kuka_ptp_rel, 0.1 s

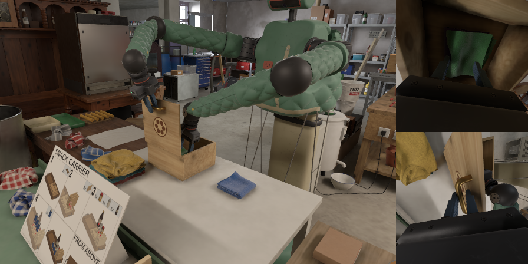R joints 105 32 -114 90 -61 90 -46, 785 -147 324, -38 -6 -92, -92 -12 38, 18. L joints 89 17 -116 108 76 -53 101, 625 -135 91, 3 -22 -98, 9 -97 22, 55. Torso joints 790. Camera 1325 798 616, -60 -72 -35, -77 63 2

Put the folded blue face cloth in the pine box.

L: PTP_REL {A1 0.53, A2 0.30, A3 0.52, A4 0.46, A5 0.85, A6 -0.68, A7 -0.02}
